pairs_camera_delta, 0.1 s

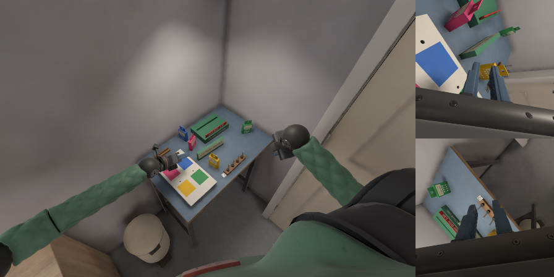R 304 51 851, 2 27 96, 22 94 -27, 27. L -114 86 956, 64 -18 75, 68 -32 -66, 18. Base. Head -23 49. Camera 1694, 0 -65 -76

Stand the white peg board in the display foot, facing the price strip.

R: position x=+0 y=+0 z=+0 | L: position x=-29 y=+37 z=-13 rotation rx=-2.0 ry=+4.2 rz=-8.2 | base forward=+0 left=+0 turn_left=+0.0
